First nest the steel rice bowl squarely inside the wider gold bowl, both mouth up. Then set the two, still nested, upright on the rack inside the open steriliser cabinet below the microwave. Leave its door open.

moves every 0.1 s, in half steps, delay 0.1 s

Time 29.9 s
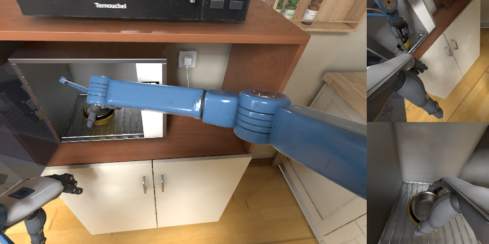C545 R422643408457590510520499598116t521494677i533634678m509629678r486561579l469559572e550578338 L419657307501600501477501403136t521516675i530351677m506351678r482350673l460353646e398606169

hold
Ri500501500m500501500
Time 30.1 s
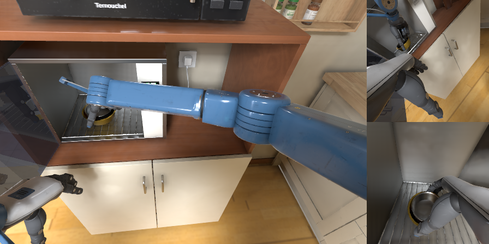C545 R422643408457590510520499598120t520491677i533635678m509630678r486561579l469559572e550578338 L419657307501600501477501403136t521516675i530351677m506351678r482350673l460353646e398606169

Rt500501500i500501500m500501500
R502498499t500498500i500503501m500504500
R503496498t501495499i500510500m500511500r500499502l500499502
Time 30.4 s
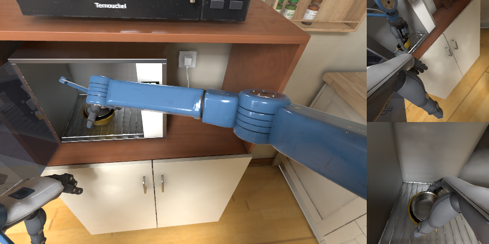C545 R422643408457590510520499598121t520491677i534636678m509631678r486561579l469559572e550578338 L419657306501600501477501403136t521516675i530351677m506351678r482350673l460353646e398606169

R513492498t501493499i500507500m500515500r500497509l501497508
R525484496501502502500i500507499m500514500r500499507l500499506
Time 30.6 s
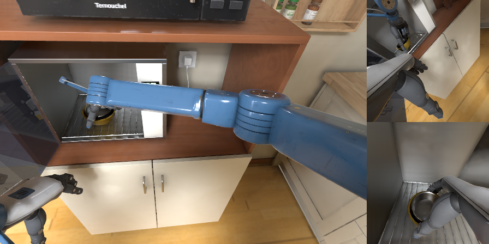C545 R423643408457590510520499598132t521487676i534644678m509639678r486560581l469558573e550578338 L419657307501600501477501403136t521516675i530351677m506351678r482350673l460353646e398606169

R536474491501502504500i500504499r500499504l500499503
R538464481501502504500r500500503l501498504
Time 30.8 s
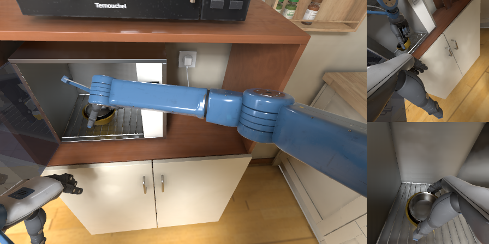C545 R425641408457590511521498598136t521485675i534646678m509648678r486559587l469557579e553578339 L419657307501600501477501403136t521516675i530351677m506351678r482350673l460353646e398606169

R536456468500504503500
R529450453498504501500r500500503l501499505e532490516
